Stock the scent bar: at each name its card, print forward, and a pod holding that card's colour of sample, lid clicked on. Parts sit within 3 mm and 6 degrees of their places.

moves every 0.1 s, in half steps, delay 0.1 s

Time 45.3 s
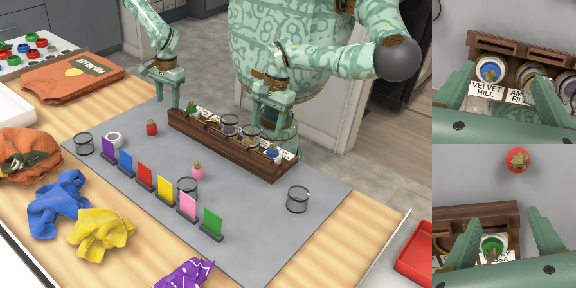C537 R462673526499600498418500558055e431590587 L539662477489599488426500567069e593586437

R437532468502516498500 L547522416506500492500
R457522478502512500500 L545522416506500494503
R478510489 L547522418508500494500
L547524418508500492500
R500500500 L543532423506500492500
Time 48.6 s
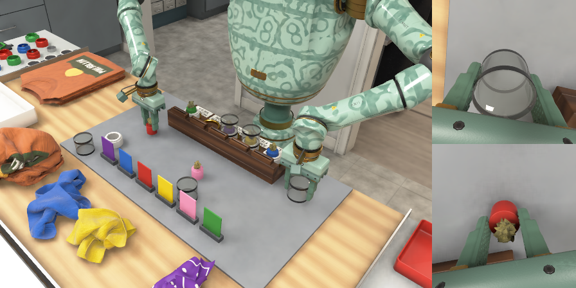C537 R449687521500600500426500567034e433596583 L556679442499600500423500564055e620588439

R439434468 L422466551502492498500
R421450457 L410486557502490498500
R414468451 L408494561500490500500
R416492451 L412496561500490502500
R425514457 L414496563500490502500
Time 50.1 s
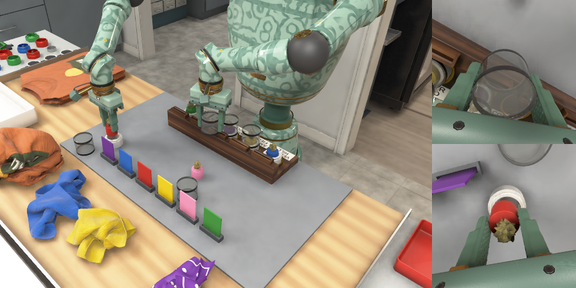C537 R421681505500600500426500567034e436595569 L499671499500600500409500541055e551591455

L460498599502490500500
L460498601500490500500
L462496601500490502500
L465496595500492502500
L473496577500494502500
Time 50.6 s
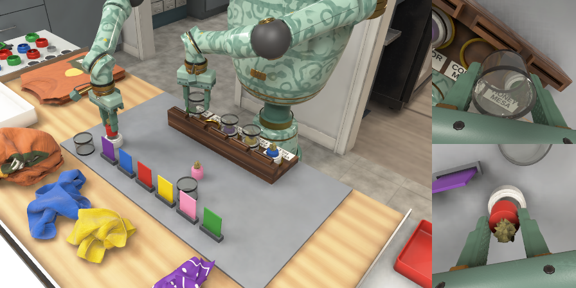C537 R421681505500600500426500567034e436595569 L488671527500600500405500532055e534592475

L482498551500496502500
L491498526
L498498508
hold
hold
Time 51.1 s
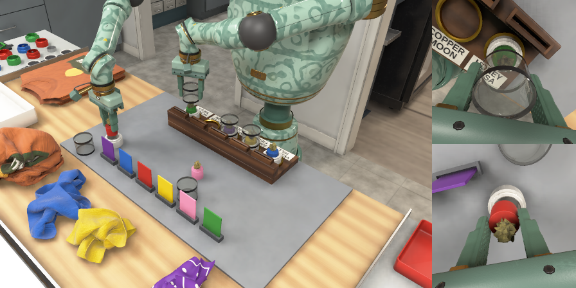C537 R421681505500600500426500567034e436595569 L483670539500600500404500529055e528593486

R500504506 L500516498
R498508508 L500532496
R500508506 L502540498
R500508502 L502540500e508538506
R502514500 L502534500e510542506
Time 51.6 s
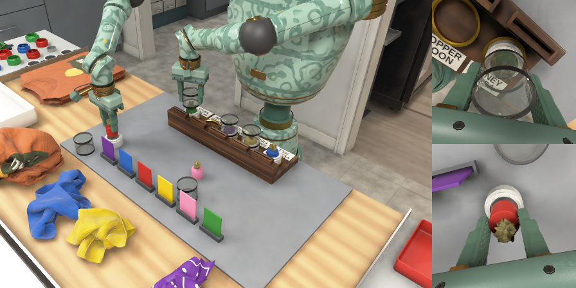C537 R421683507500600500426500567034e436596570 L483677539500600500404500529055e529599488

R502518498 L502526500e510534504
R500522500 L502522500e508528504
R500524502 L500522500e508528506
R502520500 L500524500e510528506
R500514498500500500512 L502532498e510530508
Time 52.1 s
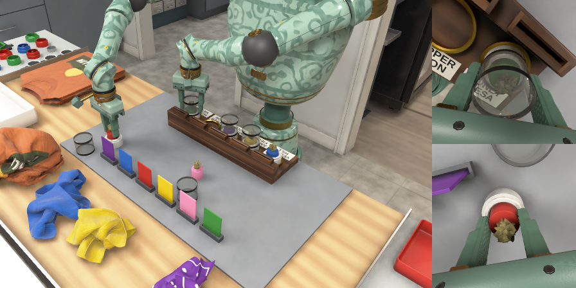C537 R421688507500600500426500567034e438600568 L483683539500600500404500529055e532606489

R498510500 L502534498e510526506
hold
L502526498
L502520498
L502504498
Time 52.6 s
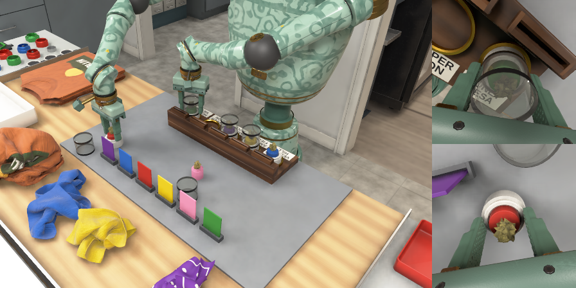C537 R421690507500600500426500567046e438600567 L483684539499600500404499529055e532608489

R498496500500502500504 L500484498500498498500
R496478498496508504500 L500466500
R494456496494514510506 L500460500
R486444494492522512500 L500476502
R474444489490526514506
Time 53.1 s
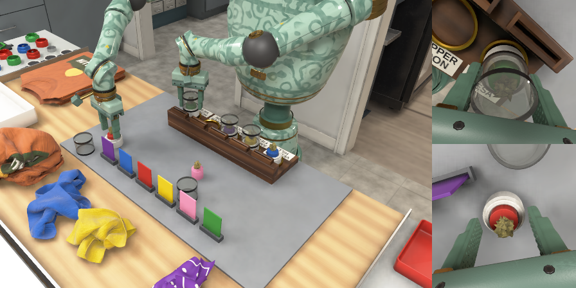C537 R420685506497600498430499571056e436597570 L483679539500600500404500528055e531604488

R461454483489526516500 L500498500
R453466478491526516507
R447482474490528514500
R449500476490526514503
R463518485492522514500
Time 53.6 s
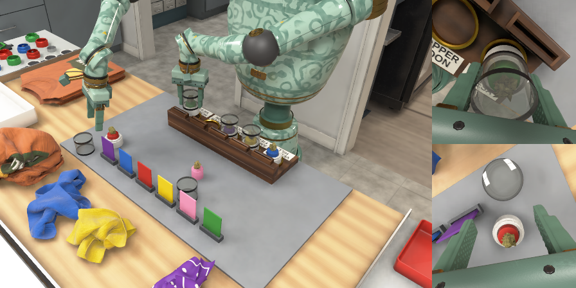C537 R408675500480598490452499588072e436593569 L483678539500600500404500528055e531604488

R480528491494518512500
R494520498496510506500
R500506500498502502500
hold
hold
